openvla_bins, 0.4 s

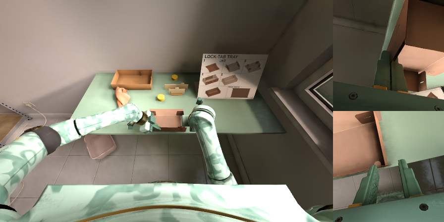R 119 61 578, 0 17 99, 100 2 -1, 31. L -47 101 647, 58 46 67, 1 -82 57, 0. Base. Head 0 54. Camera 1393, 0 -58 -81

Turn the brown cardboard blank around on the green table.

123 128 129 118 134 150 71 128 128 128 128 128 128 0 128 128 128 128 128
